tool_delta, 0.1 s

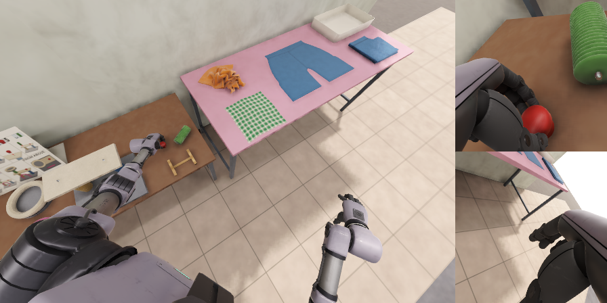R 490 712 31, 24 97 5, 43 -15 89, 96, tips 15 -12 123, 26 105 124, 5 106 125, -16 106 122, -40 102 103. L -440 917 451, 7 100 0, 3 0 -100, 32, tips 15 -23 124, 23 -70 125, 5 -70 125, -11 -41 61, -27 -38 56. Base. Head 28 67. Camera 1629, 0 92 40, 100 0 0

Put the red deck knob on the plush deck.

Rt500500500i500500500m500500500r500500500l500500500 L500500494500500500485t504462486i498520494m500519492r500500497l500500498 B500500500
